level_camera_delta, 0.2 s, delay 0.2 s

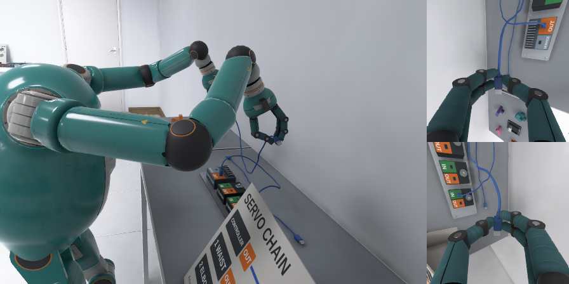R 183 262 789, 49 86 16, 82 -51 25, 7, tips 0 -13 145, 12 10 146, -12 12 147. L 62 269 1197, 48 86 15, -83 51 -23, 7, tips 0 14 145, 12 -8 146, -12 -11 147. Base. Camera 582, 2 34 94, 100 -5 0

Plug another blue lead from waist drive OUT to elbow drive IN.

R501501501500500500493t500519491i500488495m500485493 L501501502500500500493t500480491i500514494m500515493 B449465498
